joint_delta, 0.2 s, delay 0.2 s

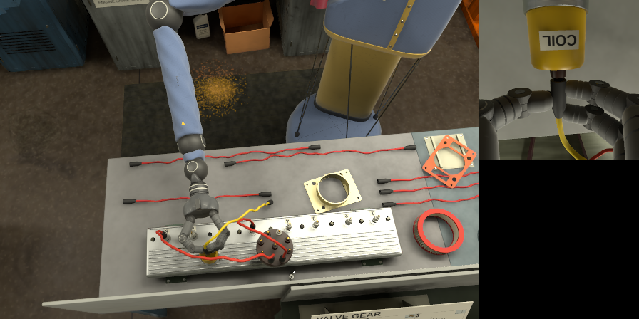R joints 67 55 -97 88 26 -2 -7, 1036 -286 202, 87 49 -2, -49 87 9, 9, tips 0 -17 157, 15 14 160, -15 14 159. Torso joints 762. Base. Camera 1197 -87 1350, -38 -17 -91, -35 94 -3

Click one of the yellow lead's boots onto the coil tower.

R491495499490504505500491t500521487i500480489m500482490 T499 B500500500
